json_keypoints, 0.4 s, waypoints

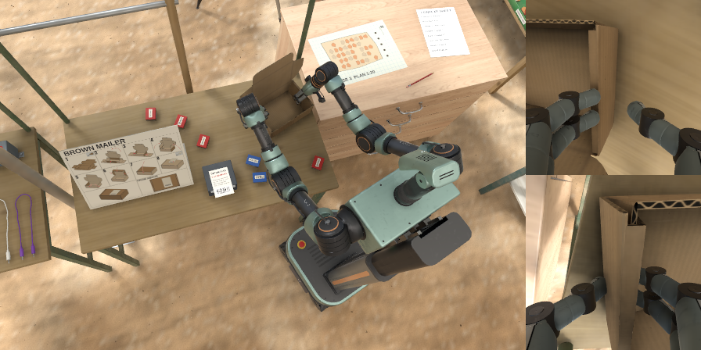R 659 -115 27, 19 22 -96, -11 97 20, 13, tips 0 -13 143, 12 18 145, -12 17 145. L 642 132 83, 8 -27 -96, -5 96 -27, 26, tips 0 22 145, 12 -21 146, -12 -21 146. Base. Camera 40 595 1601, 24 -22 -95, -54 -84 6
{"right": {"points": [635.5, -141.5, 141.6, 660.5, -130.8, 23.6, 656.9, -98.8, 30.3], "thumb": [0.0, -12.8, 142.8], "index": [11.5, 17.8, 144.7], "middle": [-11.5, 16.7, 144.9]}, "left": {"points": [632.8, 164.3, 197.8, 640.8, 154.3, 76.3, 643.2, 110.3, 88.7], "thumb": [0.0, 22.2, 145.3], "index": [11.5, -20.5, 146.5], "middle": [-11.5, -20.9, 146.0]}, "base": [0.0, 0.0, 0.000]}

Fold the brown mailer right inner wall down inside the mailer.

{"right": {"points": [638.5, -155.0, 135.9, 660.4, -123.2, 21.8, 657.8, -104.5, 28.3], "thumb": [0.0, 8.1, 131.2], "index": [11.5, 4.6, 139.4], "middle": [-11.5, 2.8, 140.1]}, "left": {"points": [632.7, 162.7, 183.4, 640.3, 155.3, 61.7, 642.8, 111.0, 73.2], "thumb": [0.0, 22.5, 145.2], "index": [11.5, -20.5, 148.5], "middle": [-11.5, -21.0, 146.0]}, "base": [0.0, -0.1, 0.000]}
